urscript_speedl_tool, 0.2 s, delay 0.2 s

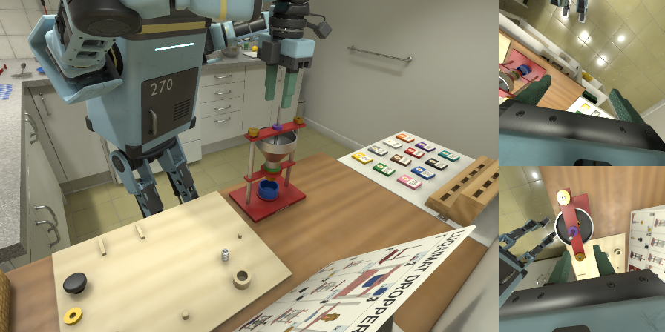R 73 180 535, 0 100 0, 59 0 -80, 42. L 107 140 889, 0 100 0, 49 0 87, 110. Base. Camera 488, 4 56 83, 100 -6 0

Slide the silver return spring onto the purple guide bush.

speedl(in_tool([-0.175, 0.092, 0.105, 0.00, 0.00, 0.00]), a=5) # right
rq_move(164) # right
speedl(in_tool([0.000, 0.000, 0.000, 0.00, 0.00, 0.00]), a=5) # left
rq_move(0) # left
set_base([0.000, 0.000, 0.00])
